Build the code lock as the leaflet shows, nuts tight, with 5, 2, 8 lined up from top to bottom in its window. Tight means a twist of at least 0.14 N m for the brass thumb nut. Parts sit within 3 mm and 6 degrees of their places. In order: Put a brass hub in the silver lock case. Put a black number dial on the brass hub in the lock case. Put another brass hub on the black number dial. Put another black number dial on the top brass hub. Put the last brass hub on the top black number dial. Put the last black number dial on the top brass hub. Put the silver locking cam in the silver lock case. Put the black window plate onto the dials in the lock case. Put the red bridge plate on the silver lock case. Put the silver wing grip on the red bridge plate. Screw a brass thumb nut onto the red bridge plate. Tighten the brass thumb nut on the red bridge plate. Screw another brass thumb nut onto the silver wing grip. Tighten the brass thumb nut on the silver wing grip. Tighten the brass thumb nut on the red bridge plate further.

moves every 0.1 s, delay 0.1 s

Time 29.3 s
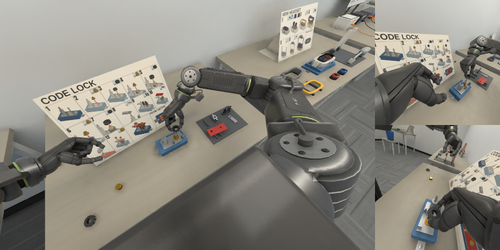C555 R487614325515592465408500462015t513521604i513558605m505538553r491536547l482535543e573573333 L436589290575564515520500402013t513479604i513442605m505464562r492466555l482467550e379561191

R500525498
R501516499
hold
hold
hold
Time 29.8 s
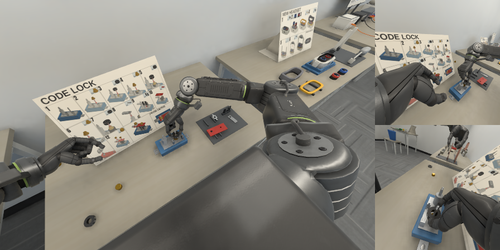C555 R487620324515592465408500461015t513521604i513558605m505538553r491536547l482535543e572576332 L436589290575564515520500402013t513479604i513442605m505464562r492466555l482467550e379561191

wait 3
R500500499501499501500
R499500499501498502500
R499501499
R500503499
hold
R501504499
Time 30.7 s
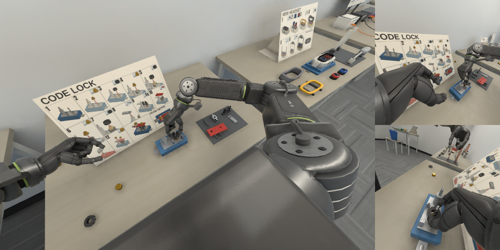C555 R487621324514593466409499460015t513521604i513558605m505538553r491536547l482535543e572576332 L436589290575564515520500402013t513479604i513442605m505464562r492466555l482467550e379561191

R501503499
R500504499
hold
R500503500t500510498i501488497
R501502500
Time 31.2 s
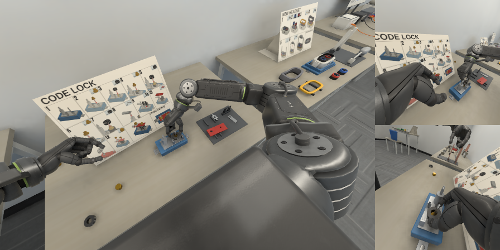C555 R486622324514593466409499460014t515521604i513558605m505538553r491536547l482535543e572577332 L436589290575564515520500402013t513479604i513442605m505464562r492466555l482467550e379561191

hold
hold
hold
R500502500497500500500
R500504501493499499500
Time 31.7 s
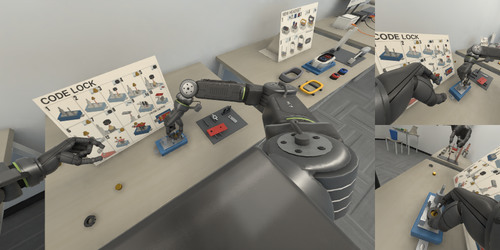C555 R487623324514593466409499460015t513520604i513558605m505538553r491536547l482535543e572577332 L436589290575564515519500402013t513479604i513442605m505464562r492466555l482467550e379561191

R499506501491499498500
R499506501491499497500
R500504500
hold
hold
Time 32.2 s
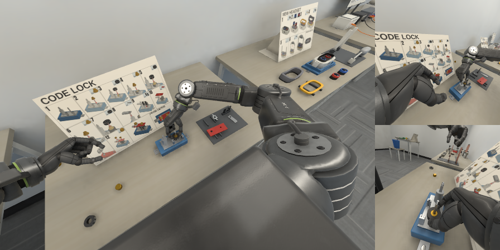C555 R486625325517588456409497459015t513520604i513558605m505538553r491536547l482535543e569579332 L436589290575564515520500402013t513479604i513442605m505464562r492466555l482467550e379561191

Rt500511497
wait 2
Rt500506499i501494499
Rt500500501i500499500
Rt500499500i500501500
Rt500498500i500502500
Rt500498500i500502500
Rt500497500i500503500
Rt500496500i500504500m500499503r500499503l500499502
Ri500504500m500499506
